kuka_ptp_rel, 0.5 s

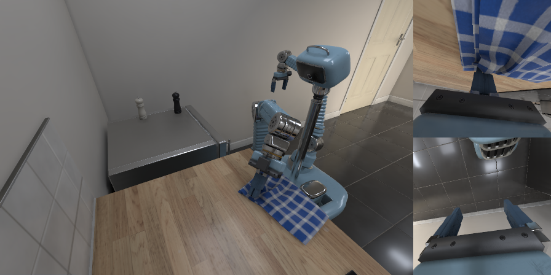R joints -12 12 16 63 -23 114 21, 425 -203 931, 0 0 -100, 0 100 0, 94. L joints 101 -15 -52 80 29 73 -41, -270 522 932, -22 55 -81, -93 -37 0, 3. Torso joints 238. Camera -575 806 1405, 77 -33 -55, -41 -91 -4

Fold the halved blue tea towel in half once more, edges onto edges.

L: PTP_REL {A1 2.64, A2 -5.71, A3 1.17, A4 4.98, A5 -4.07, A6 -0.47, A7 -0.89}
L: GRIP(0.0)
